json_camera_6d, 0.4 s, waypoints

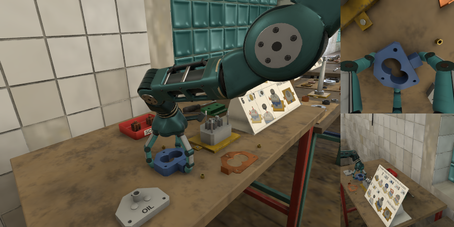R 7 133 603, 8 94 34, -32 34 -88, 100, tips 0 -58 153, 52 30 152, -50 29 153. Base. Camera 346, -8 -94 -34
{"arm": {"position": [0.007, 0.133, 0.603], "rotation": [0.944, 0.040, -0.326, -0.320, 0.343, -0.883], "gripper": 0.100, "thumb": [0.000, -0.058, 0.153], "index": [0.052, 0.030, 0.152], "middle": [-0.050, 0.029, 0.153]}, "base": [0.000, 0.000, 0.000]}

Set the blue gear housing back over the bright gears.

{"arm": {"position": [0.012, 0.071, 0.590], "rotation": [0.949, 0.037, -0.313, -0.307, 0.342, -0.888], "gripper": 0.086, "thumb": [0.000, -0.023, 0.147], "index": [0.006, 0.004, 0.138], "middle": [-0.006, 0.005, 0.139]}, "base": [0.000, 0.000, 0.000]}
